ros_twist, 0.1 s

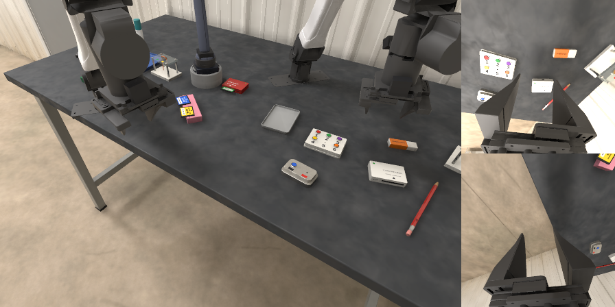R 346 -209 124, 4 10 -99, -44 90 8, 55. L 419 305 106, 7 7 -100, 62 78 10, 64. Camera 804 -150 442, -70 20 -68, 27 96 0

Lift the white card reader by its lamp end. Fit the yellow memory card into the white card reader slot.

right_twist: {linear: {x: -0.067, y: 0.068, z: -0.018}, angular: {x: 0.15, y: -0.14, z: 0.48}}
right_gripper: {position: 0.055}
left_twist: {linear: {x: 0.031, y: 0.000, z: -0.001}, angular: {x: 0.15, y: 0.01, z: -0.63}}
left_gripper: {position: 0.064}
